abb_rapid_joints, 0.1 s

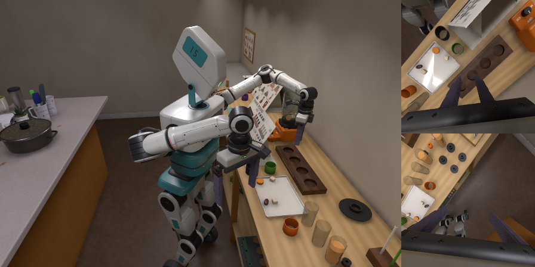R joints 146 52 -121 84 -60 108 -127, 430 -360 361, 0 0 -100, -42 -91 0, 128. L joints 128 41 -124 86 -62 86 35, 502 275 224, -1 1 -100, 1 100 1, 40. Torso joints 389. Base. Camera 651 -913 932, -46 73 -51, 85 52 -2
T_ROB_R: MoveAbsJ [145.7,52.1,-121.1,84.3,-60.0,108.5,-127.3], vmax, fine, tool0;
T_ROB_R: g_MoveTo 128.0;
T_ROB_L: MoveAbsJ [128.3,41.1,-124.3,86.2,-61.8,86.2,34.7], vmax, fine, tool0;
T_ROB_L: g_MoveTo 40.1;
Set_torso [388.7];
Set_base [0.0,0.0,0.0];

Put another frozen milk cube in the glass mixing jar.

T_ROB_L: MoveAbsJ [125.2,36.3,-124.1,87.7,-61.5,80.9,47.4], vmax, fine, tool0;
T_ROB_L: g_MoveTo 43.1;
Set_base [-0.2,0.0,0.0];
